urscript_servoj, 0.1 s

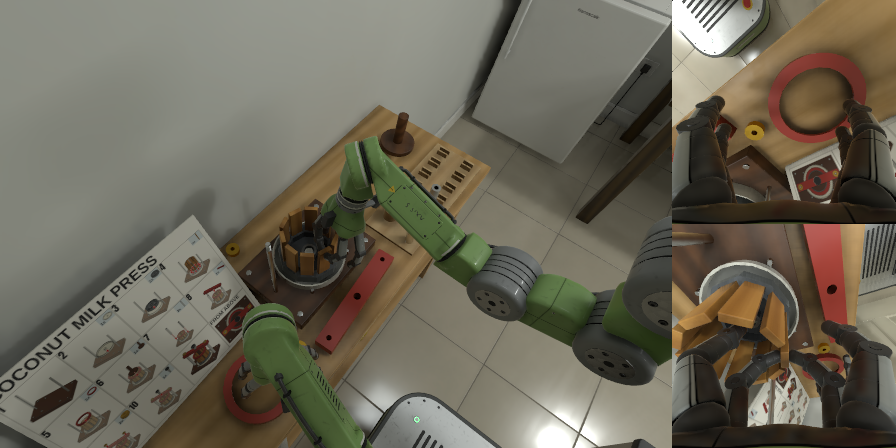R joints 0 -8 70 50 143 136 -29, 539 -139 143, 7 23 -97, -95 30 0, 82, tips 18 -49 146, 18 49 146, -18 11 144, -18 -10 144. L joints -12 -3 30 88 116 153 2, 462 114 63, 0 0 -100, 58 81 0, 126, tips 18 74 147, 18 -74 146, -18 -74 147, -18 74 146. Torso joints 696. Base. Camera 293 222 928, 30 -45 -84, -78 -62 5
servoj([-0.0006, -0.1375, 1.2166, 0.8720, 2.4884, 2.3820, -0.5089]) # right
rq_move(88) # right
set_thumb([0.018, -0.049, 0.146]) # right
set_index([0.018, 0.049, 0.146]) # right
set_middle([-0.018, 0.011, 0.144]) # right
set_ring([-0.018, -0.010, 0.144]) # right
servoj([-0.2161, -0.0594, 0.5197, 1.5435, 2.0182, 2.6724, 0.0390]) # left
rq_move(0) # left
set_thumb([0.018, 0.074, 0.147]) # left
set_index([0.018, -0.074, 0.146]) # left
set_middle([-0.018, -0.074, 0.147]) # left
set_ring([-0.018, 0.074, 0.146]) # left
set_torso([0.696])
set_base([0.000, 0.000, 0.0000])

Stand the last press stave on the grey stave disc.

servoj([-0.0010, -0.1386, 1.2068, 0.8772, 2.4954, 2.3719, -0.5019]) # right
set_index([0.018, 0.050, 0.146]) # right
set_middle([-0.018, -0.005, 0.136]) # right
set_ring([-0.018, 0.006, 0.136]) # right
set_middle([-0.018, -0.074, 0.146]) # left
set_base([0.000, 0.000, 0.0001])
